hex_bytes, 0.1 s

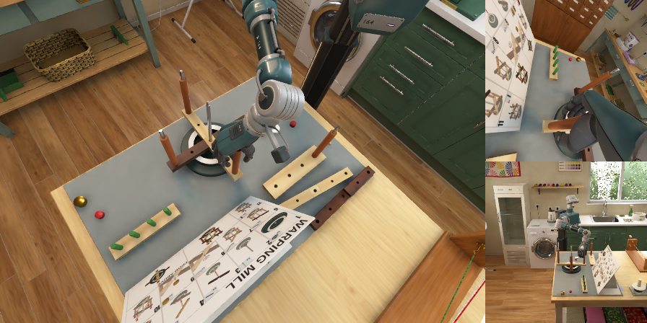R 33 565 262, 16 99 0, -98 15 -16, 35, tips 16 22 125, 21 72 126, 4 72 126, -13 83 122, -27 84 109. Base. Camera 726, 8 91 41, 100 -9 0

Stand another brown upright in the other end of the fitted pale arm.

7FC7FF7F28008008009E48008008008008008008008008008007F18057FA7E9801800800800
